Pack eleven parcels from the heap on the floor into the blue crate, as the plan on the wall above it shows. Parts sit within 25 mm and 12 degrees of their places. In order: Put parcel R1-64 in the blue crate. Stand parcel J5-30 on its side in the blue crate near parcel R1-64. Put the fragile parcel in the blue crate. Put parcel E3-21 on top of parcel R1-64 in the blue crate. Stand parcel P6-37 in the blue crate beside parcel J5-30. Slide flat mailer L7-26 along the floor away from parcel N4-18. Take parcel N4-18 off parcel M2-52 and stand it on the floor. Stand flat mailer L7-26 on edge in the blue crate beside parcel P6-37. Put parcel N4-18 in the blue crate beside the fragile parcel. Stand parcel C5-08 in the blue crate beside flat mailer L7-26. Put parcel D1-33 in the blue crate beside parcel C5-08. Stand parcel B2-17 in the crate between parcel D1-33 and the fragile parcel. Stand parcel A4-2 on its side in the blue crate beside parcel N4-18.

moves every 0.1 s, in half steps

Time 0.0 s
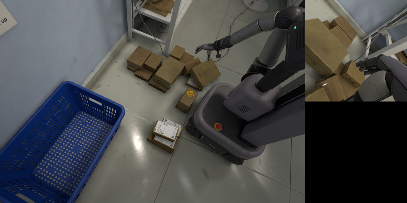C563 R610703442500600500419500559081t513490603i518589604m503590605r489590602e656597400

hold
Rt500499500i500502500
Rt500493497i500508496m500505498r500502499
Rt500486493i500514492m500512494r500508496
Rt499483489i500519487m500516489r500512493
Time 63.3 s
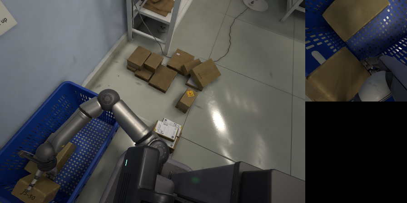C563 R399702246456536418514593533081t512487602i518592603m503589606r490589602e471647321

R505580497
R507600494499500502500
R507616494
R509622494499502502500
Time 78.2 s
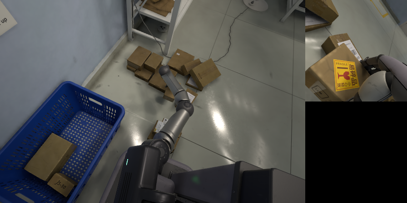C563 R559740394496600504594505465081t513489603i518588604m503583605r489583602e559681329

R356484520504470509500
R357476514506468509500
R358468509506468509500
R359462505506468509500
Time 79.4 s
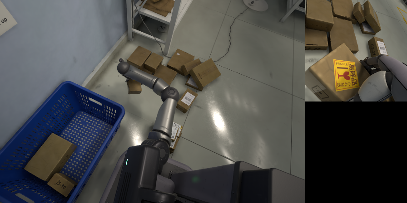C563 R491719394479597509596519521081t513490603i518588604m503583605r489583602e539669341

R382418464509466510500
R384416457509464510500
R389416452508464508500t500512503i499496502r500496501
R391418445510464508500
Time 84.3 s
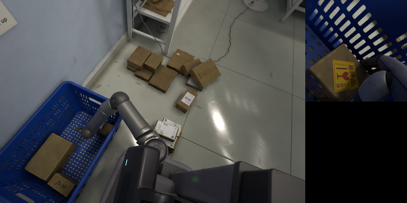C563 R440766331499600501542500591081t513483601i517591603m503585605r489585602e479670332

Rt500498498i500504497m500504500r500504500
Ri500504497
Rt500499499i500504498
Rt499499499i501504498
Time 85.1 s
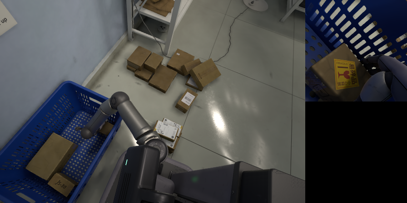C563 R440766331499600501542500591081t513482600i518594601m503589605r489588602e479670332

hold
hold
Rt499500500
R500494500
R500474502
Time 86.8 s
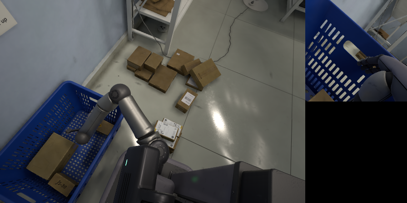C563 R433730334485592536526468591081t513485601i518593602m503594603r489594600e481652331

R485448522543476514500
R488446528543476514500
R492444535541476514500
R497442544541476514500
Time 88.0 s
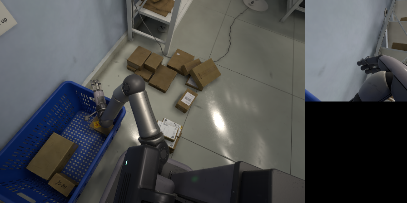C563 R438696363446543572510418556081t513485601i518593602m503594603r489594600e497635332

R549446554524488506500
R531466533e535484499
hold
hold
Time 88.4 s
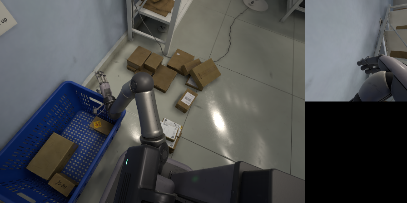C563 R444689370441534573509413548081t513485601i518593602m503594603r489594600e504631332

hold
hold
B499500500
B494500500
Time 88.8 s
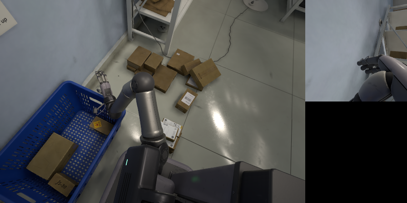C563 R445689370441534573509413548081t513485601i518593602m503594603r489594600e505631332

B483499500
B471498500
B460497500
B451496500
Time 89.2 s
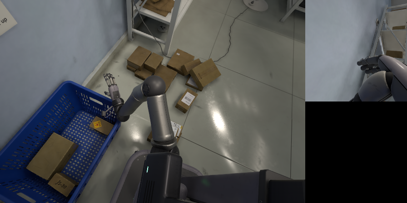C563 R458689366441534573509413548081t513485601i518593602m503594603r489594600e516631329

B444496500
B439496500
B437496500
B437496500
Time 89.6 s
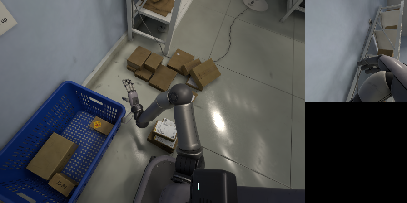C563 R484689358441534573509413548081t513485601i518593602m503594603r489594600e541631321

B439496500
B444496500
B451496500
B460497500
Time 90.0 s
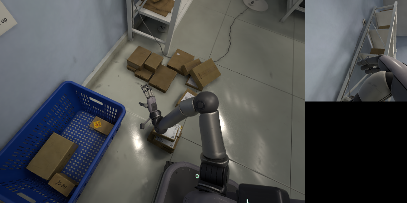C563 R507689351441533573509413548081t513485601i518593602m503594603r489594600e565631313

B471498500
B483499500
B493499500
hold
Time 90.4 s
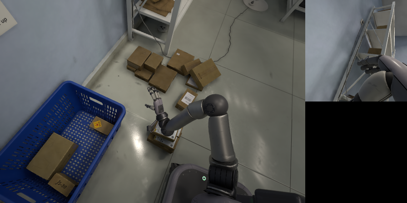C563 R513689349441533573509413548081t513485601i518593602m503594603r489594600e573631311

hold
hold
hold
R509518510500498498500t500496498i500504497m500505497r500504497
R520540524500494494500t500490494i500510493m500510493r500509494
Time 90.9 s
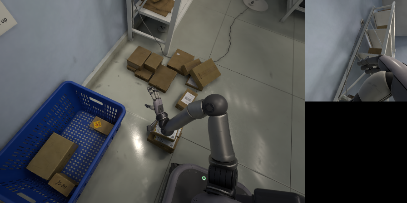C563 R513689349441534573509413548081t513485601i518594602m503595603r489595600e573631311

R537566538499490490500r500509494
R552586549498488486500t499494496
R564596556498484484500
R574600557497482480500t500499499
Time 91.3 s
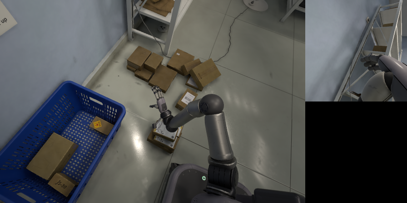C563 R520702356439538569500412548081t512476596i518603595m503603596r489604594e573637314

R581598558495480479500
R587594556492480475500
R593590557489478474500
R598586553488478470500
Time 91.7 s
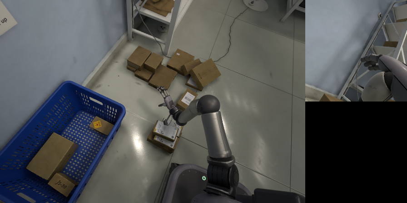C563 R534718365436548560483415550081t513475595i518603595m503604596r489604594e574645318

R602580551486478469500
R605576548483478465500
R604568544480480464500
R603562542480480462500
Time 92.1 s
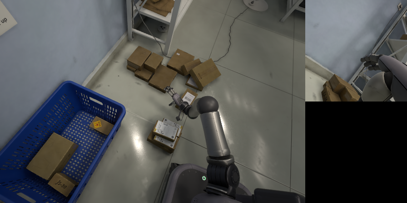C563 R550732373440565547462425554081t513475595i518603595m503604596r489604594e576652320

R601552538478482460500
R598544535478484460500
R592536530477486458500
R587532527477486458500
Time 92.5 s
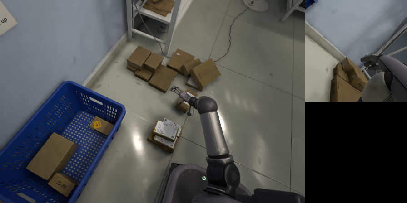C563 R567741379452582532441443557081t513475595i518603595m503604596r489604594e578657321

R583526526477488458500
R581522525477490458500
R576516522477492458500
R573514521475494459500
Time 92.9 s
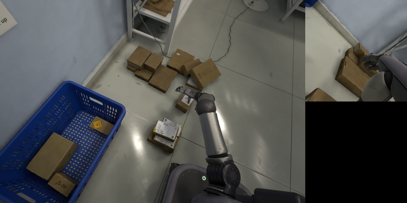C563 R581745382471594517426467559081t513475595i518603595m503604596r489604594e578661322

R567510518477494458500
R562508515478496460500
R550504512483496465500
R539502509487498472500
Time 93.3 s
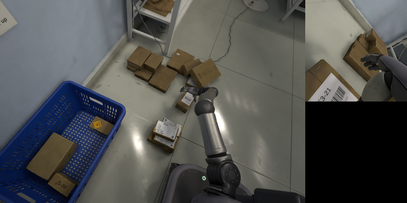C563 R591747385492600504420491559081t513475595i518603595m503604596r489604594e578665322

R524500506
R513500503496500491500
hold
hold
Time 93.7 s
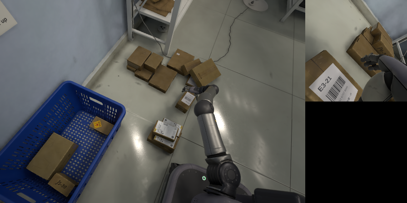C563 R595748385500600501419500559081t513475595i518603595m503604596r489604594e578667322

hold
hold
R496522499500498500500
R496546499
R496564499500498500500
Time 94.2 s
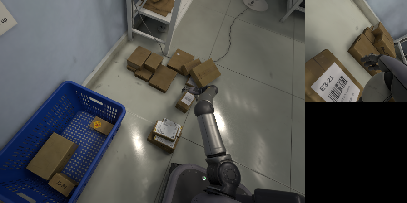C563 R595751385500600500419500559081t513475595i518603595m503604596r489604594e579668322

R496568499500498502500
R498562499
R498552500
R500534500
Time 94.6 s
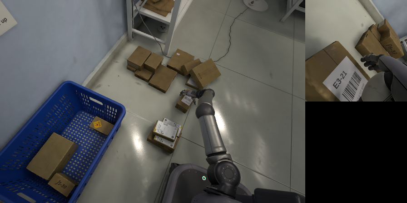C563 R594761385499600500419499558081t513475595i518603595m503604596r489604594e584676322

hold
hold
hold
hold
Rt500503502i500496503m501496503r500495503
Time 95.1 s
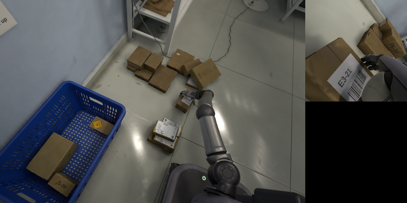C563 R594764385499600500419499558081t513475595i518603595m503604596r489604594e585678322

Rt500505503i500495503r500494504
Ri500495503m500496503
Ri500495503m500495503r500495503
Rt500497498m500495503r500495503
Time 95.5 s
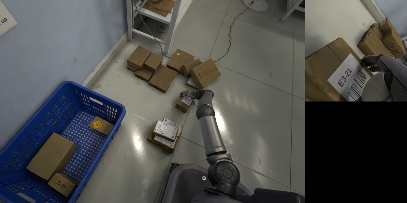C563 R594764385499600500419499558081t512479598i518598599m503599600r489598598e585677322

Ri500501500m500495503r500495503
Ri500502499m500496503r500495503
Rm500496503r500495502
Rm500495503r501500500
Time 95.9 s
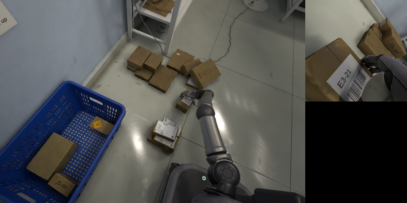C563 R594764385499600500419499558081t513476595i518599598m503593604r489592601e585677322

Rm500494502r500501499
Rm500494501
Rt500504502i499497501m500498500r500499500
Rt500510505i499494503m500497500r500499500
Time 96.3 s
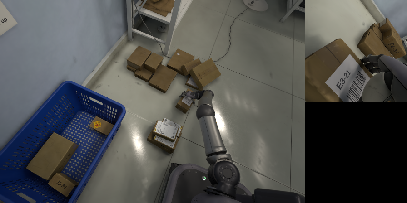C563 R594764385499600500419499558081t513476595i518599599m503590605r489593600e585677322

Rt500515507i499490504m500495501
Ri500492503m500493501
Rt500512504i500492503m500489501
Rt501511504i500492503m500488501
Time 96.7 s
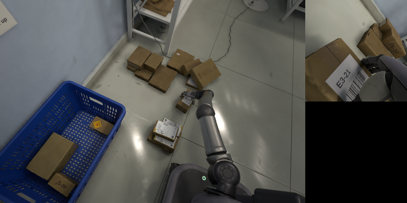C563 R594764385499600500419499558081t512485600i517592601m503589605r489592600e585677322

Rt500510503i500491504m500487501
hold
Rt499508502i500490503
hold
R501492498
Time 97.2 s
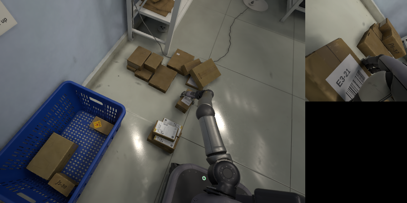C563 R594763385500600500419500558081t513487601i517593602m503589605r489592600e584677322

R503476497
R502448500502500500500t498507502m500486501
R497416503504500501500
R486404510512502505500t497506501i500490503
